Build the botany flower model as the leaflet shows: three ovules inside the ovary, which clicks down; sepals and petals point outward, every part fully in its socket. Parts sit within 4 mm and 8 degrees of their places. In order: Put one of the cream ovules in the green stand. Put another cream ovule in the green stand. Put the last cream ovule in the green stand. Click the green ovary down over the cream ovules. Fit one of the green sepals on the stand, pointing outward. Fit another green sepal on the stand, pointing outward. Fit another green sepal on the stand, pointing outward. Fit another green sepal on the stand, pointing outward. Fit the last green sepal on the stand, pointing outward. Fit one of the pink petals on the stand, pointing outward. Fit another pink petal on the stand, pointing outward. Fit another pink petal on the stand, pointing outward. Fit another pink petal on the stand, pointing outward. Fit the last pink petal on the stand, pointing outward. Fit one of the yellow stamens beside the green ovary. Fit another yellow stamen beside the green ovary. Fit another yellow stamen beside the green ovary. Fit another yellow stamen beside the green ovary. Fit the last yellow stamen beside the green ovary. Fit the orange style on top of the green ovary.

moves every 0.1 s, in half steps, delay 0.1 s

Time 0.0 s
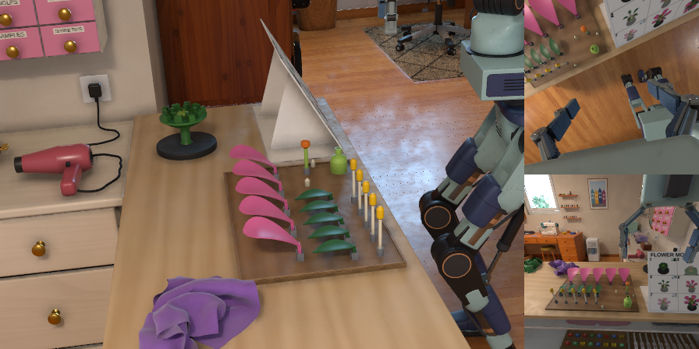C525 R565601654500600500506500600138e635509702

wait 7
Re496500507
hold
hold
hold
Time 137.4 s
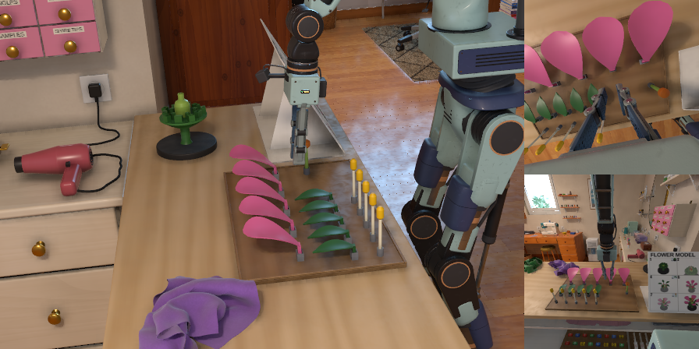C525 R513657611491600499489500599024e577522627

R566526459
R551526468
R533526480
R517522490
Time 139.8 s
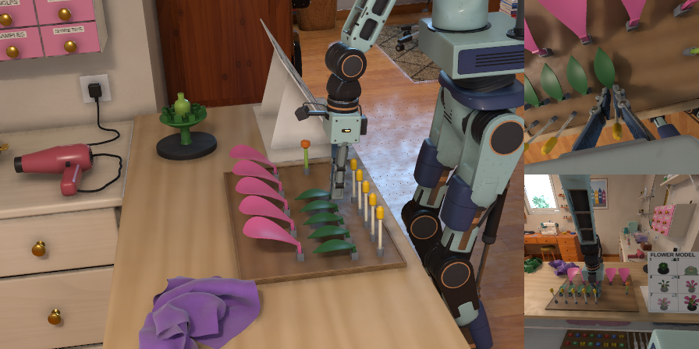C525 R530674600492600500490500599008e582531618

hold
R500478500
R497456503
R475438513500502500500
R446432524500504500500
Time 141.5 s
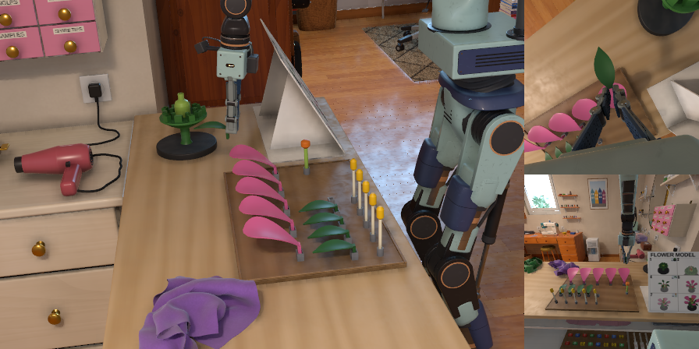C525 R473647640489599502518500598008e556530639

R422480592501516503500
R424478593501516503500
R427478597500514504500
R430480598500514504500
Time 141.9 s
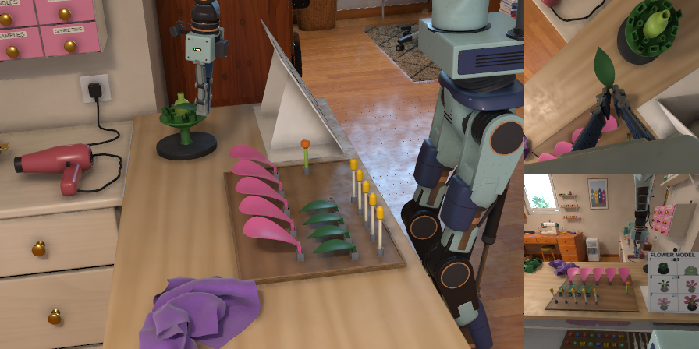C525 R456642660488599504530500595008e544536649

R431480601501512503500
R436484601499510502500
R443492595499510502500
R450502589501508503500
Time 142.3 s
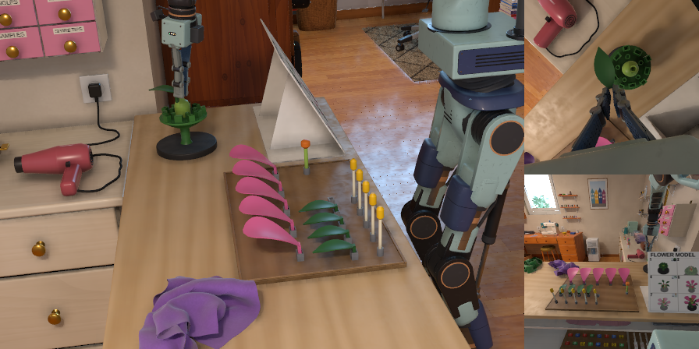C525 R442638681487599505539500592008e534544664

R460516572501506503500
R470528552
R483530529
R490528513
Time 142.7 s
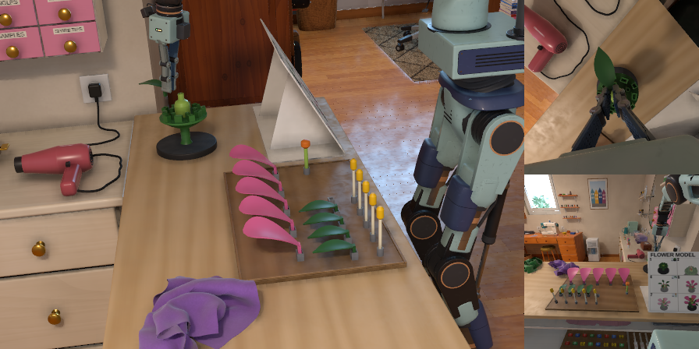C525 R433641697487599506543500590008e527556678

R497520503
R500514500
R501510498
R500508500500502500500
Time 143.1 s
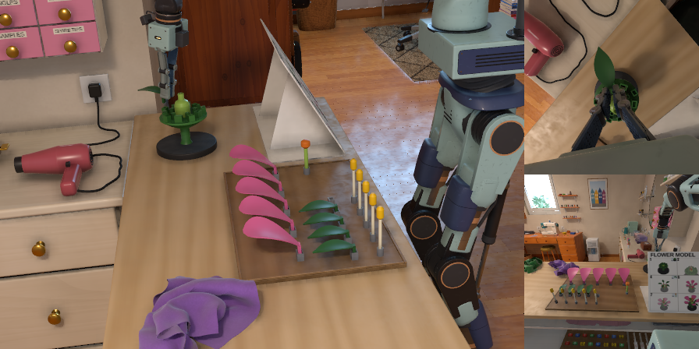C525 R432646699486599506543500590008e526559680

R500506500
R500504500
hold
hold
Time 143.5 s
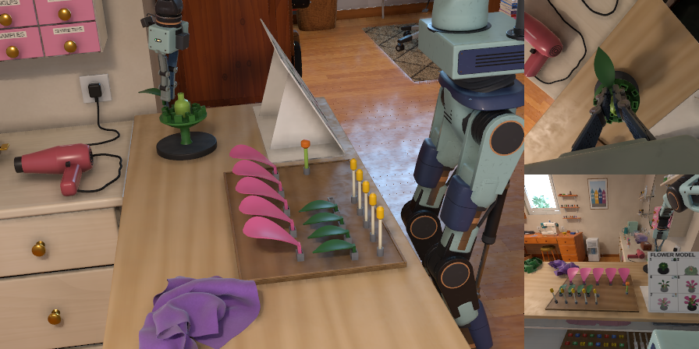C525 R432647699486599506544500590008e526560679

hold
R500502500
R499506502
R501510503
R500510500
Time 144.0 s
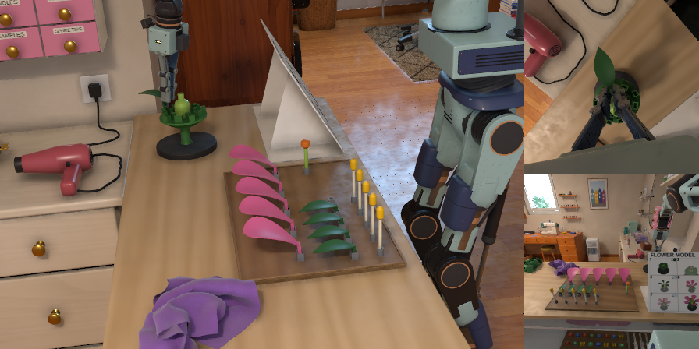C525 R432648699486599506544500590008e526560680

R500510500
R500510500
R500512500
R500512500
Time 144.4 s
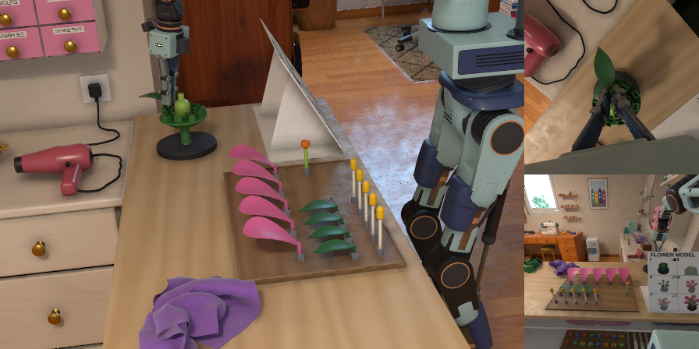C525 R432650699486599506544500590008e526561680

R500512500
R500512500
R500510500
hold
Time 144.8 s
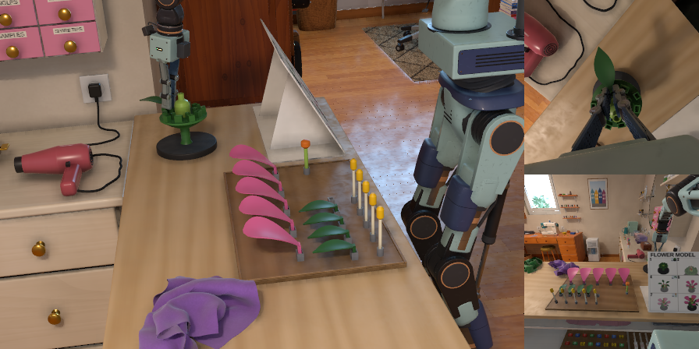C525 R432652699486599506544500590008e526563680

hold
R500500500
hold
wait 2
R498500499500500500510
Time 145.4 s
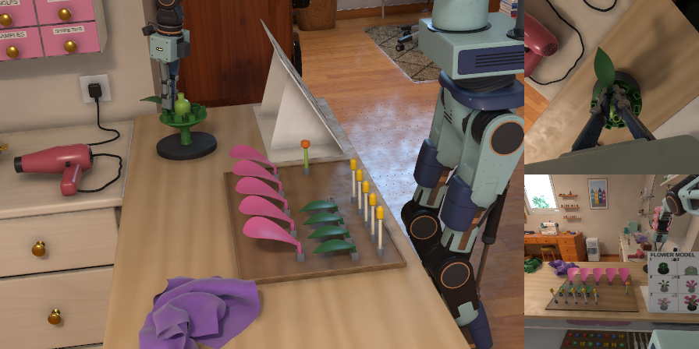C525 R432652699486599506544500590008e526563680

R498500499500500500509
R500502500
hold
R500494500
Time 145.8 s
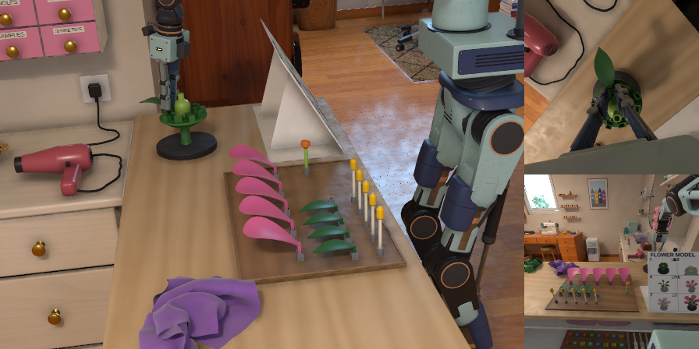C525 R432652699486599506544500590017e526563680

R500474500
R507448494
R523428477500498500500
R540430454500494500507
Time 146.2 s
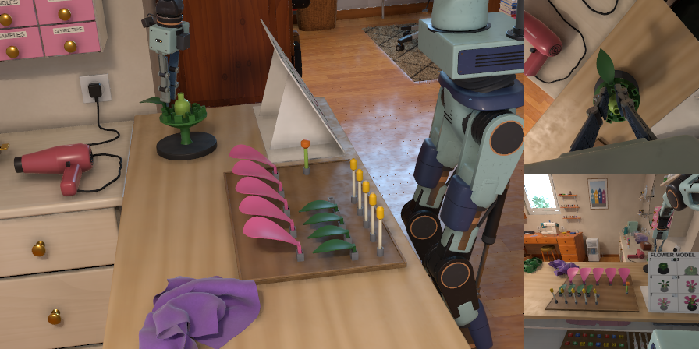C525 R433645698486599506544501590017e527559679

R563462427501492498500
R579496410502492496500
R586514405500490496500
R586518405499488497500e555448430
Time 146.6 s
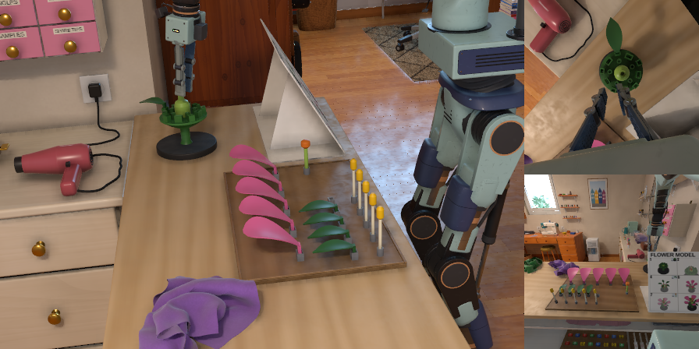C525 R447639682486599505538500592024e536539665

R585520406499486497500
R586522405502484496500
R585522406502484496500
R583522406500486496500
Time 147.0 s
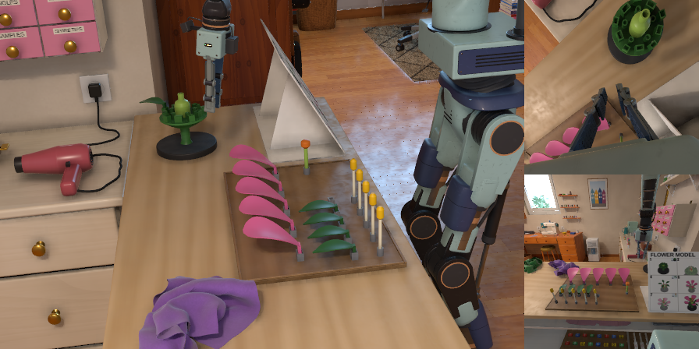C525 R465643661487599504527500596024e548529651

R583522406500484496500
R586522405500484496500
R583520406499484497500e550486456
R583522406499484497500
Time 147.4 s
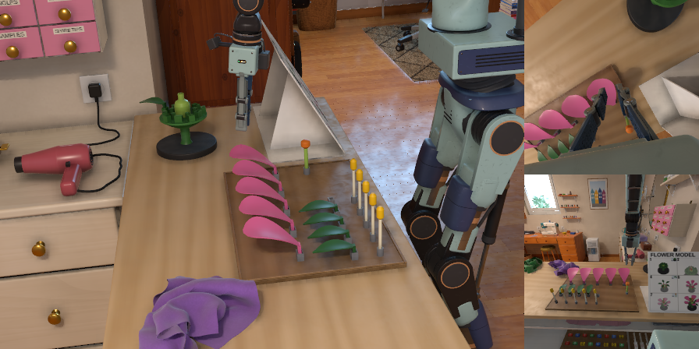C525 R484648641488599502516500599024e559523642

R586522405499484497500
R585520406499484497500
R582520407502484496500
R585522406502486496500
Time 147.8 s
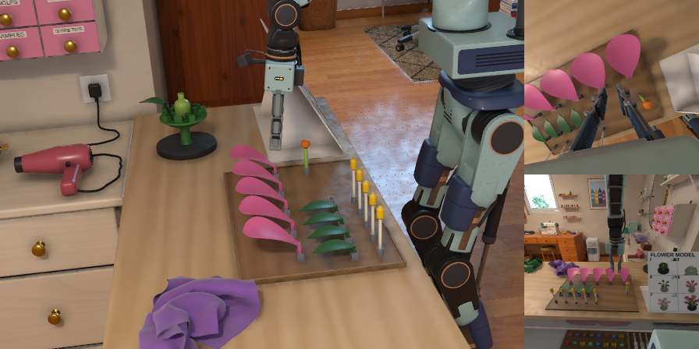C525 R502652620489599500504500600024e570521633

R586524405499486497500
R582522409499488497500
R577522414499490497500e550518461
R570526421501492498500
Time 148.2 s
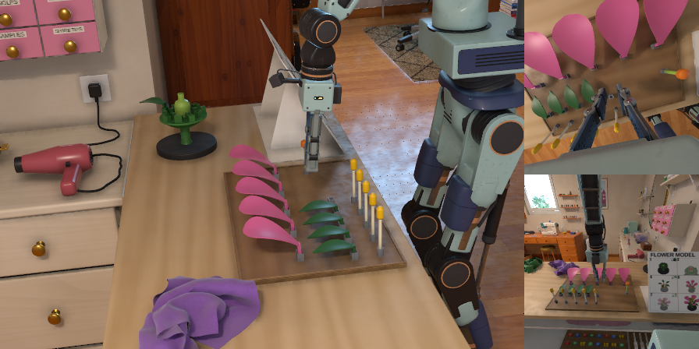C525 R520657600491600500494499600024e581523625

R556528437500494500500
R540528454498496499500
R525528474
R514526484498498499500
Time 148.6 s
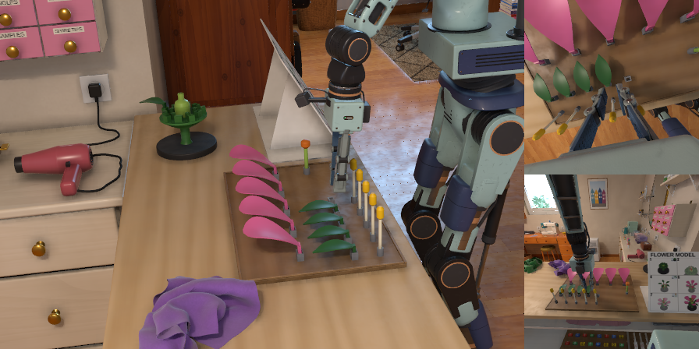C525 R531663588491600500490499600024e589528617

R505516493
R501508498
R500504500500500500500
R500504500
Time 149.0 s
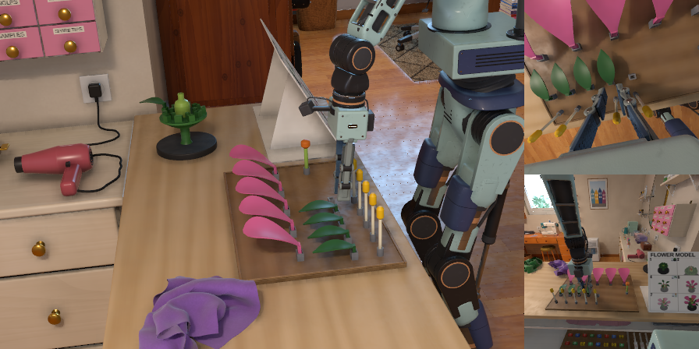C525 R532666586491600499490500599024e589531616

hold
hold
R499516502
R500530500
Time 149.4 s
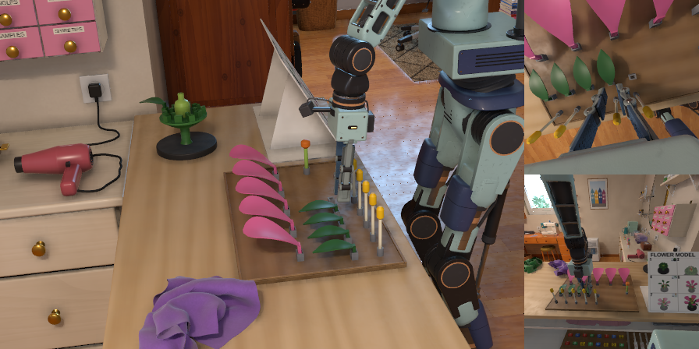C525 R532667586491600499490500599024e589531616

R500532500
R498524499
R500516500
hold
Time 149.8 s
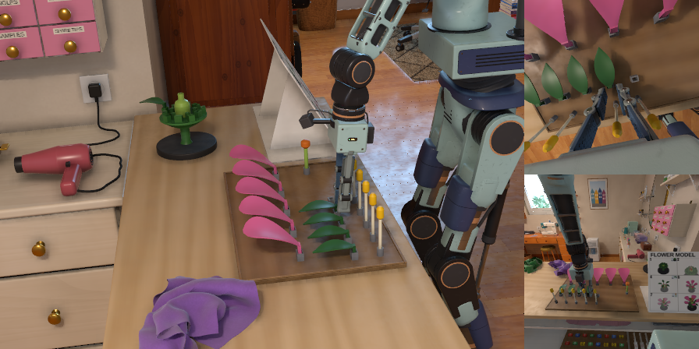C525 R532674586491600500490499599024e586535614

R500502500
R500500500500500500476
hold
hold
hold
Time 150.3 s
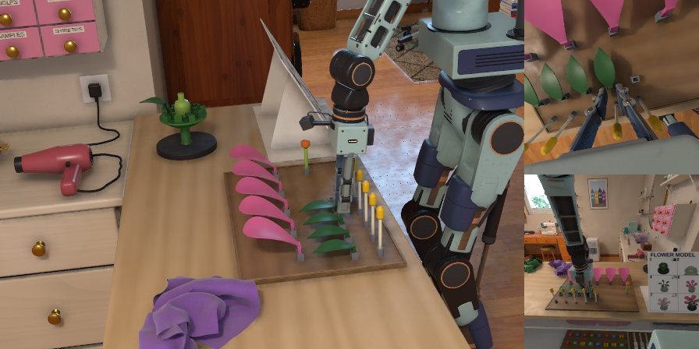C525 R532674586491600500490499599011e586535614

hold
hold
hold
hold
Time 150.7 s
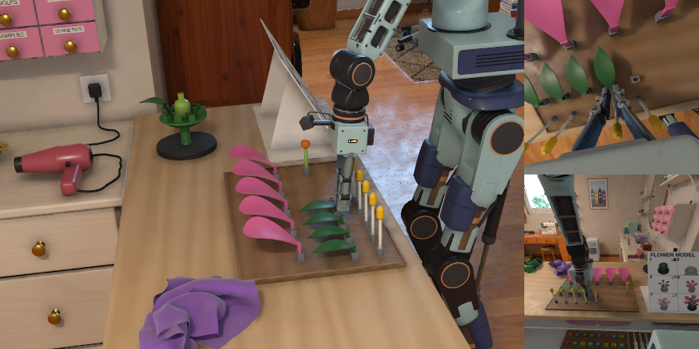C525 R532674586491600500490499599008e586535614

R500476500
R494452504
R472432518500496500500
R444430537500490500500
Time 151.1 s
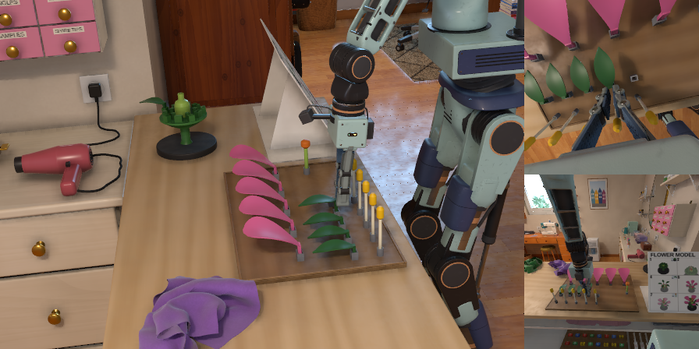C525 R531667587491600499489500599008e587529617

R418444556500484500500
R403462571501480503500
R399474580501478503500e439488545
R403476582501476503500
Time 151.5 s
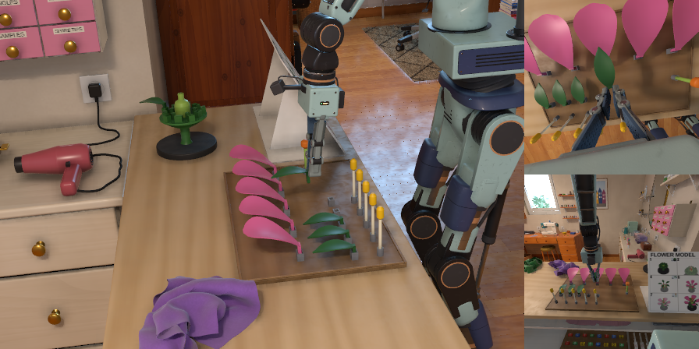C525 R515657598491600498479500598008e578524625

R406478585501476503500
R407478588498476504500
R410480589498478504500
R409478591498478504500
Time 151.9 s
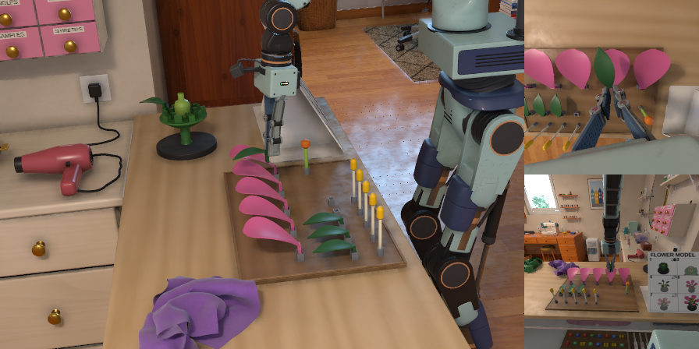C525 R495652616490599496461499592008e565522637

R413482593499478502500
R412482595499480502500
R414482595501482503500e451518557
R416482596501482503500e451522557
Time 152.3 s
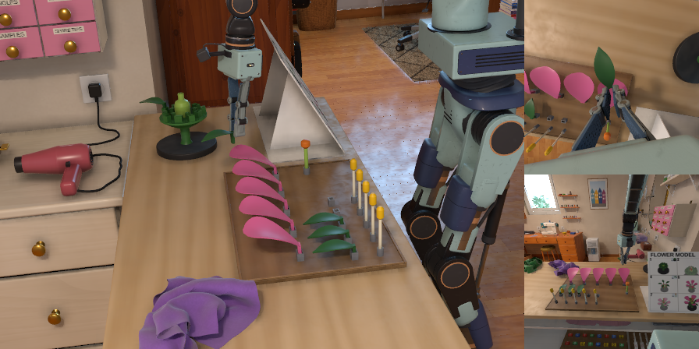C525 R476648636489599494447500585008e552523651

R418484597499482502500e451526561
R417484599498484504500e452532564
R419486600498486504500
R422486597499488502500
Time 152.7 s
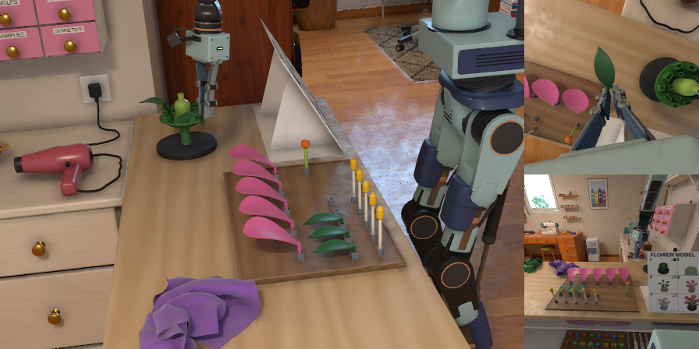C525 R458644658489599492436499577008e541530665

R425490596499490502500
R432496590499492502500
R441502579501492503500
R454508560
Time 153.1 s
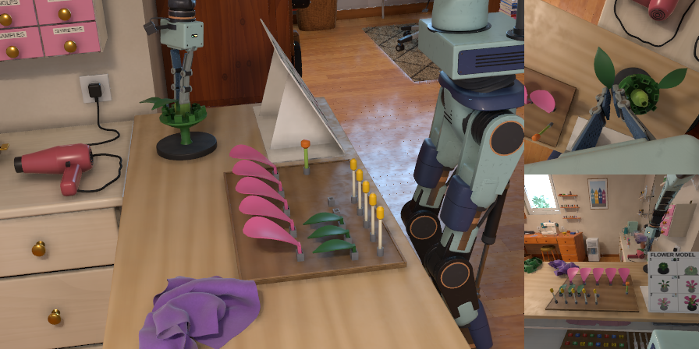C525 R440642681490599490429500571008e530546682

R468514538501498503500
R479518523499498502500
R491516511
R497512503
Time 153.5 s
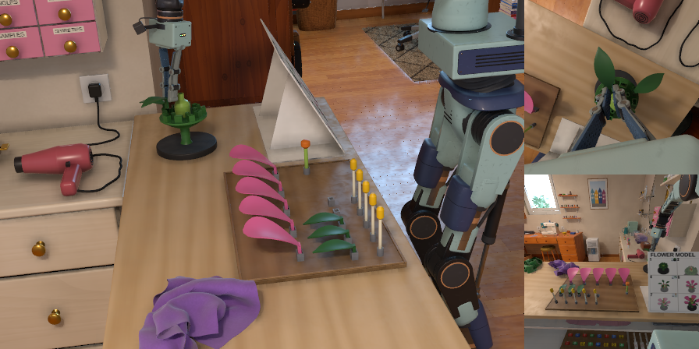C525 R434644688489599490428499569008e527554687

R500508500
R500508500
R500506500
R501504498
